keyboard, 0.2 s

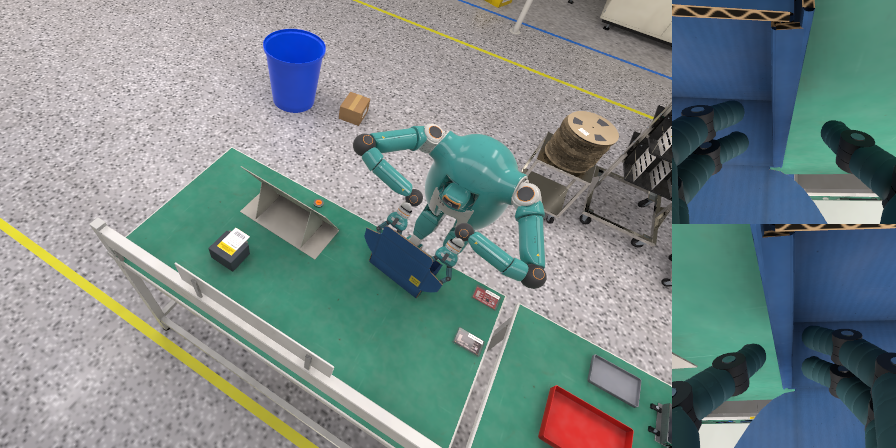R 344 1390 916, -43 77 -46, 76 3 -65, 24, tips 0 -21 145, 12 20 147, -12 19 146. L 533 1391 754, -40 78 -49, 76 -1 -65, 50, tips 0 34 146, 12 -34 147, -12 -32 146. Base. Camera 1464, 8 81 58, 99 -10 0

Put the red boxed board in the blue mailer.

R> d5 r22 w8 i6 e1 l5 middle 0 1 0 L> d7 r22 w6 i6 l5 index 0 1 0
